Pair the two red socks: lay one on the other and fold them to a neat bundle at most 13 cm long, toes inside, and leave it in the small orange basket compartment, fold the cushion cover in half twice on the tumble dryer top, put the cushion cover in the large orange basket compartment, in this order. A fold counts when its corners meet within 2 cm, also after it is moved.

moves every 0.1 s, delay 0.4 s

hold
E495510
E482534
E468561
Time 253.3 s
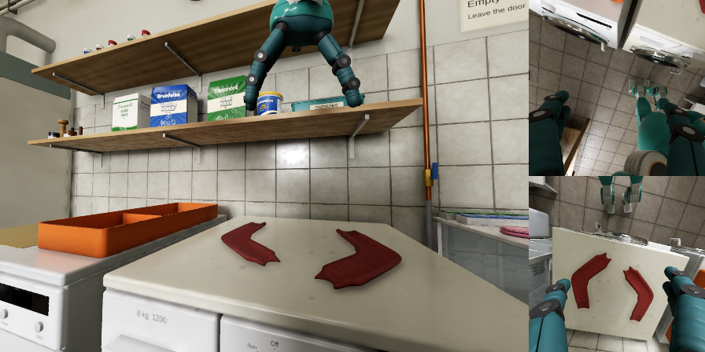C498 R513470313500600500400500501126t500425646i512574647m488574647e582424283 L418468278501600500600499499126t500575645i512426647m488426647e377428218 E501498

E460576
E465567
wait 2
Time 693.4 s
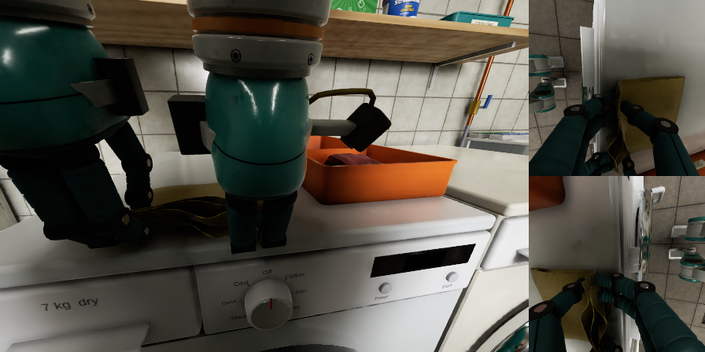C518 R498529287495595529517530406012t500452646i512481634m488482634e546421300 L469524289495595530484470594001t500512646i512493648m488495647e414420273 E490518

R500498500491500499500
R500499500
hold
hold
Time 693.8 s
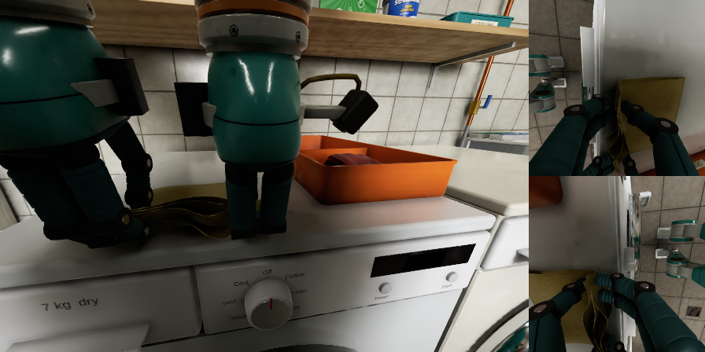C518 R498528287498599515517515403012t500452646i512481634m488482634e552422301 L469524289495595530484470594001t500512646i512493648m488495647e414420273 E490518

Rt500497500i500514508m500515509
Ri500511504m500512505
R501501500499500500500i500511504m500511504
Ri500511503m500511503
Ri500512504m500512504
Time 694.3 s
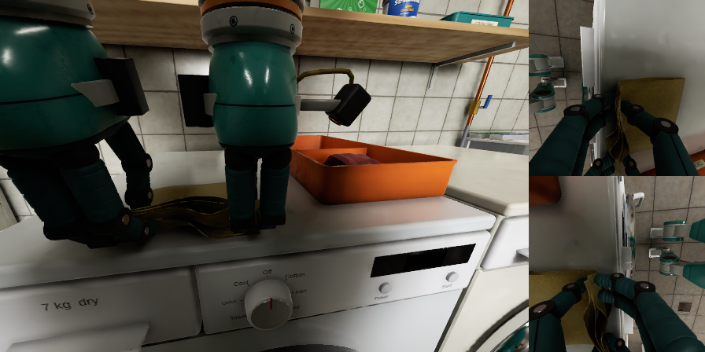C518 R498527287498599511517512402012t500452646i512481634m488482635e554422301 L469524289495595530484470594001t500512646i512493648m488495647e414420273 E490518

Ri500513504m500513504
Ri500513503m500513503
Ri500513503m500513503
Ri500514503m500513502
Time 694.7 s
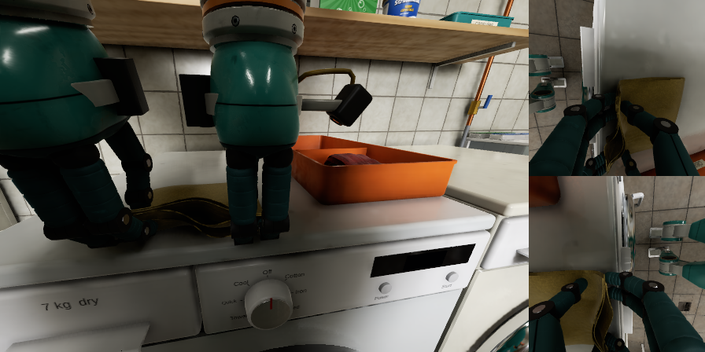C518 R498527286498599511517511402029t500450646i512495640m488497641e554422301 L469524289495595530484470594001t500512646i512493648m488495647e414420273 E490518

Ri500514503m500514502
Ri500514502m500514501
Ri500514501m500514501
Ri500512500m500511500
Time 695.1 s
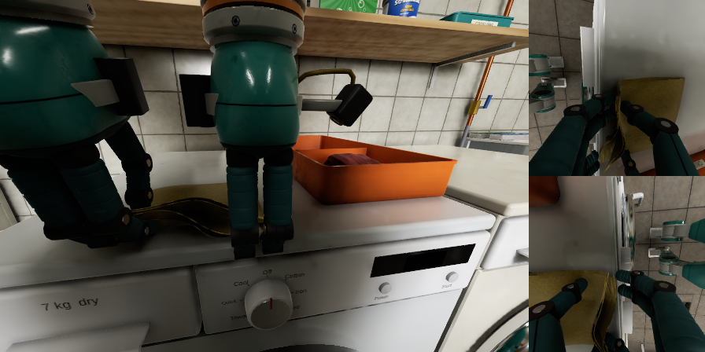C518 R498527286498599511517511402044t500450645i512510644m488512645e554422301 L469524289495595530484470594001t500512646i512493648m488495647e414420273 E490518

hold
Rm500503500
R500502500i500502500e497499499
R500503499 L500501499
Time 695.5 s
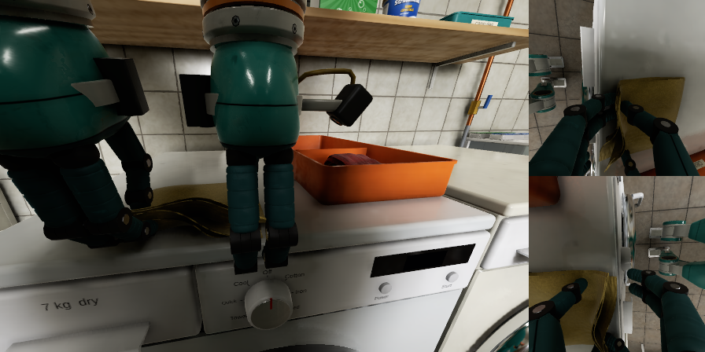C518 R498527286498599511517511402060t500450645i512526647m488528647e554422301 L469524289495595530484470594001t500512646i512493648m488495647e414420273 E490518

R501503496 L501501495499500500500
R501503493 L502501492497500500500e502498500
R502503491t500502500 L502501491496500499500e502497498
R502502489 L501501491496500499500
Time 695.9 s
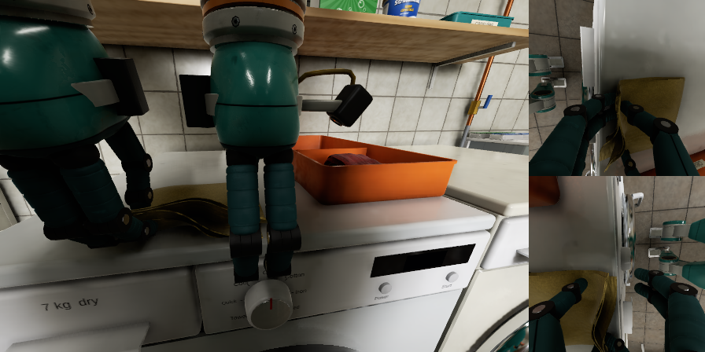C518 R498527286498599511517511402066t500450645i512532647m488533647e554422301 L469524289495595530484469594001t500512646i512493648m488495647e414420273 E490518

R502502489 L501501491496500499500
R502502490 L502501491496500499500
R502502491 L501502492497500500500
R501502493 L501502494497500500500
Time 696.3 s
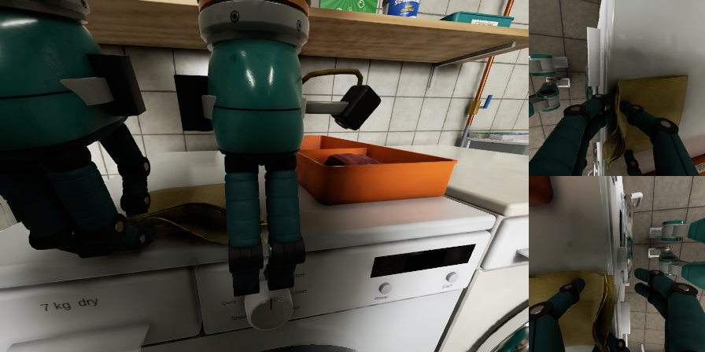C518 R499528283498599512517512402069t500446645i512532647m488533647e552421301 L470524285495596526483474595001t500512646i512493648m488496647e415419273 E490518

R501502496 L501502496
hold
hold
Li500527485
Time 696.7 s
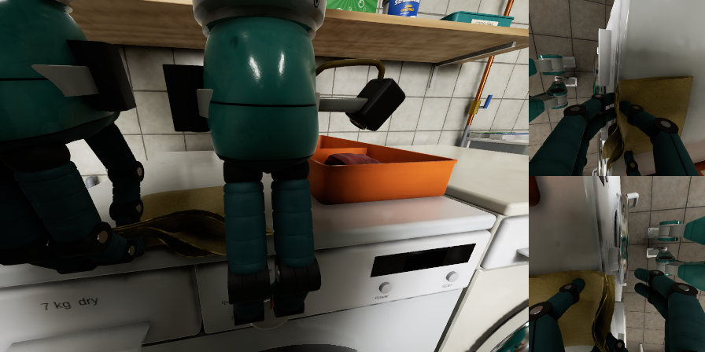C518 R499528279498599512517512402069t500446645i512532647m488533647e551421300 L470524281496598522483478596001t500512646i512493649m488496647e414419273 E490518

Lt500470482i500526485m500523487
Lt500483490i500513492m500510494
L499501500t500510499i500486499m500483500
Lt500527500i500469499m500465500
Lt500532500i500468499m500464500
Lt500525500i500474499m500473499
Lt500511500i500488499m500488499
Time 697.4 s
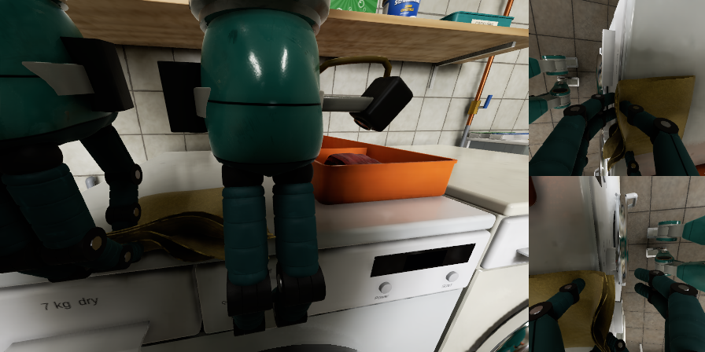C518 R499528279498599512517512402069t500446645i512532647m488533647e551421300 L471525281496598520483479596002t500512645i512492648m488495647e414419273 E490518

Lt500503500
hold
hold
hold
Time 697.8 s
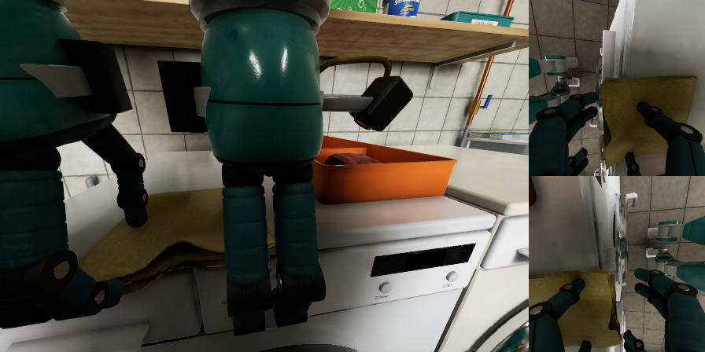C518 R499527279498599512517512402069t500447645i512532647m488533647e551421300 L470525281496598520483479596065t500542645i512460647m488460647e414420273 E490518

R501501499
hold
L500499500
hold
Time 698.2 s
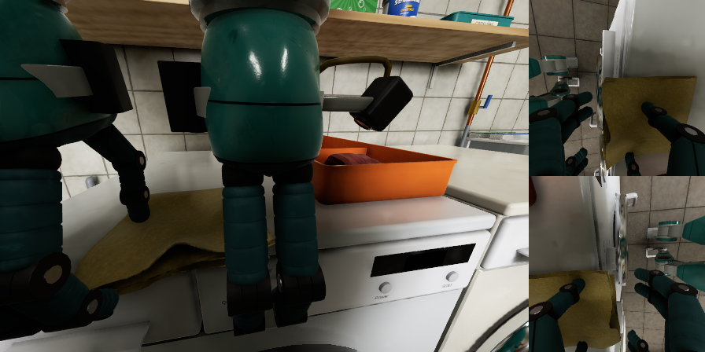C518 R499527279498599511517512402068t500447645i512532647m488533647e551421300 L470525281496598520483479596068t500543646i512458647m488458647e414420273 E490518

hold
R500501500
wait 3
L500499500
hold
R500500499
R500498499 L500498500
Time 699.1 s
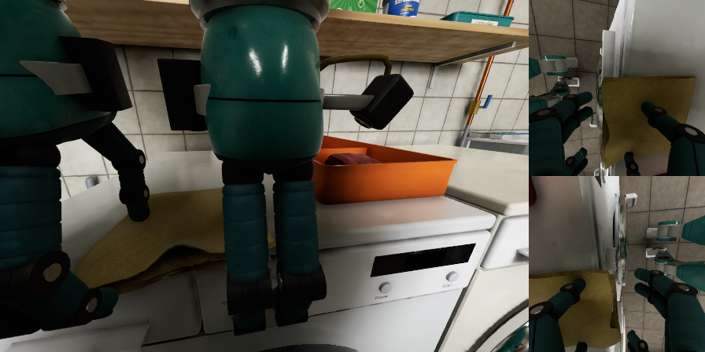C518 R499527279498599511517511402068t500447645i512532647m488533647e551421300 L470524281496598520483479596068t500543646i512458647m488458647e414419273 E490518

R500496500 L501495500499500500500
R500491500 L501490500
R500486501e507490494 L500486500498500499500
R500482502e510488493 L500483500496500499500
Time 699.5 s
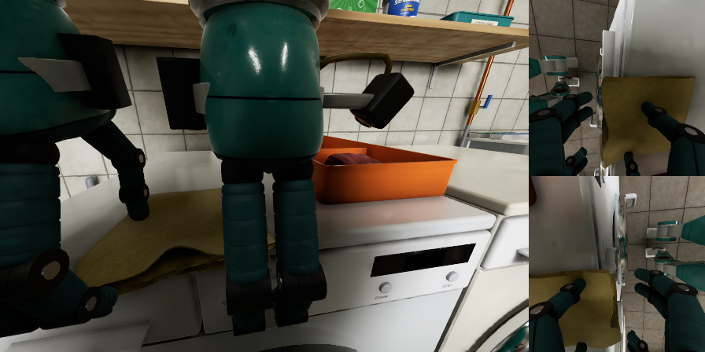C518 R499527279498599511517511402067t500448645i512532647m488533647e551420300 L470524281496598520483480596068t500543646i512458647m488458647e414419272 E490518

R499480504e513490494 L500482500496500499500
R500479505e514492494 L500482500496501499500
R499480505e513492494 L500482500496501499500
R499485504e509494496 L500486500497500500500
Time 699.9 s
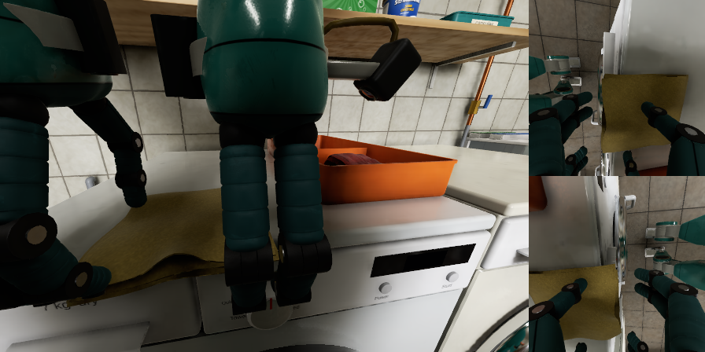C518 R499521279498599511517511402066t500450645i512532647m488533647e554417298 L471518281497599517483483597068t500543646i512458647m488458647e411417269 E490518

R499490503e506497498 L500492500498500500500
R500495502e503498499 L500497500
Re501500500
hold
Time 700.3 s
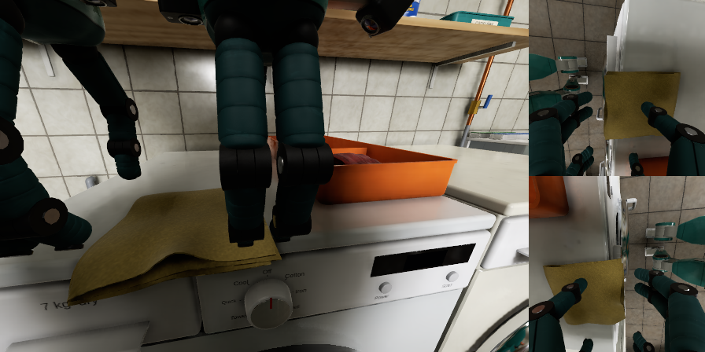C518 R499513281498599511517511402066t500450645i512532647m488533647e560414296 L471511280498599511483489598068t500543646i512458647m488458647e407415264 E490518

hold
B499500500
B492501500
B478502500
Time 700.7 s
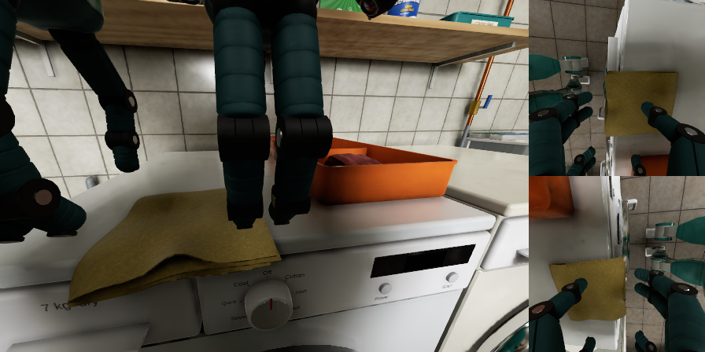C518 R499512282498599511517511402066t500450645i512532647m488533647e560413295 L471510280498599510483490598068t500543646i512458647m488458647e407414264 E490518

B463504500
R501498495500500500500 B452505500
B445506499
B444506499
B449505500
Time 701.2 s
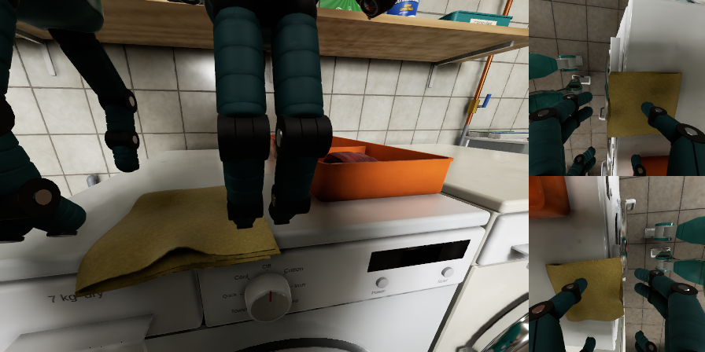C518 R499512281498599510517510402066t500450645i512532647m488533647e561413292 L471510280498600510483490598068t500543646i512458647m488458647e407414260 E490518

B457504500
B469503500
B485502500
hold
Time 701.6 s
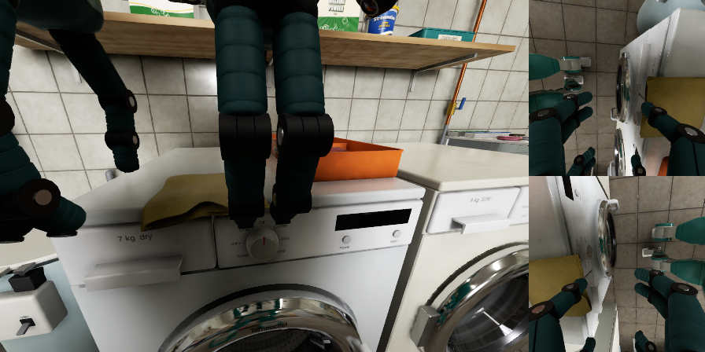C518 R499512281498599510517510402066t500450645i512532647m488533647e561414293 L471510280498599510483489598068t500543646i512458647m488458647e407415262 E490518

hold
hold
hold
hold
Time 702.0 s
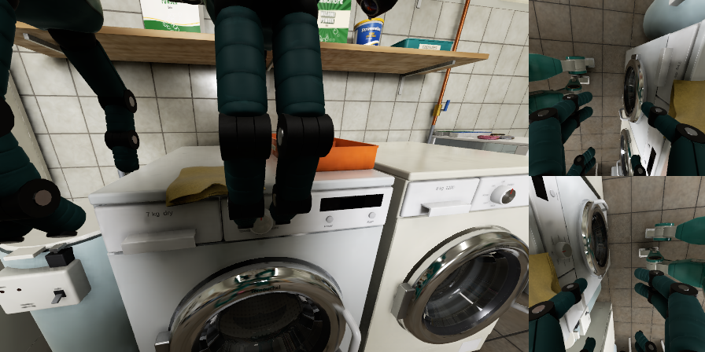C518 R499512281498599511517511402066t500450645i512532647m488533647e560414296 L471510280498599511483489598068t500543646i512458647m488458647e407415265 E490518

hold
L500500501
hold
hold
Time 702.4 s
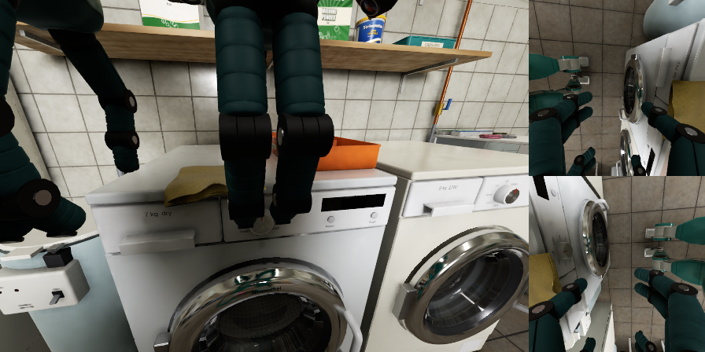C518 R499512281498599510517510402066t500450645i512532647m488533647e561414296 L471510280498599510483489598068t500543646i512458647m488458647e407414264 E490518

R500501504503500500500t500507500i500501500 L500502503502500500500t500495500i500505500m500505500
R499503509506500501500t500514500e499504503 L499504509506500501500
R498505516510500502500t500514500e498508506 L497507515510500502500t500495500m500505500e504503506
R498507522513500502500t500503500 L497509521514500503500t500495500i500505500m500505500e504509511
